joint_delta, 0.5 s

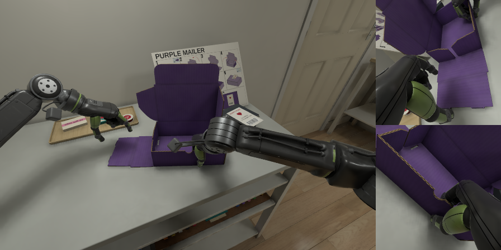R joints 84 14 -87 99 53 -75 63, 484 69 17, -1 -1 -100, 90 43 -1, 0, tips 16 40 124, 21 52 124, 4 50 124, -12 47 122, -27 50 109. L joints 53 68 -35 90 104 -75 -40, 491 358 75, 7 -10 -99, -60 79 -12, 52, tips 15 -2 124, 15 -95 126, 6 -44 75, -10 -40 66, -21 -39 60. Torso joints 255. Base. Head 13 37. Camera 103 21 458, 77 18 -61, 22 -97 0

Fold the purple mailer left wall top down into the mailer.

R491498491496496505500501t504533482i498484492m501493496r500498499l500501500 L436512502493512547451478t501486483i500517481m500500500r500500500l500500500 B500500500 E500500
